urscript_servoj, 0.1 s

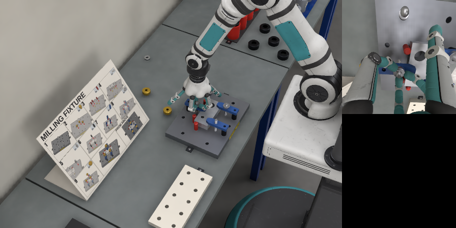R joints 2 33 123 0 25 -129, 487 -12 72, -1 0 -100, -60 80 0, 20, tips 0 -18 132, 98 -32 141, 11 15 132, -10 14 132, -100 -33 140. Torso joints 772. Base. Camera -4 1153 1497, 30 -58 -76, -90 -44 -2
servoj([0.0309, 0.5686, 2.1421, 0.0021, 0.4345, -2.2525])
rq_move(223)
set_thumb([0.000, -0.018, 0.132])
set_index([0.098, -0.032, 0.141])
set_middle([0.011, 0.015, 0.132])
set_ring([-0.010, 0.014, 0.132])
set_little([-0.100, -0.033, 0.140])
set_torso([0.772])
set_base([0.000, 0.000, 0.0000])

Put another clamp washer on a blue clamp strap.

servoj([0.0307, 0.5677, 2.1425, 0.0020, 0.4347, -2.2522])
rq_move(247)
set_thumb([0.000, -0.015, 0.130])
set_index([0.099, -0.032, 0.140])
set_middle([0.009, 0.013, 0.130])
set_ring([-0.009, 0.012, 0.131])
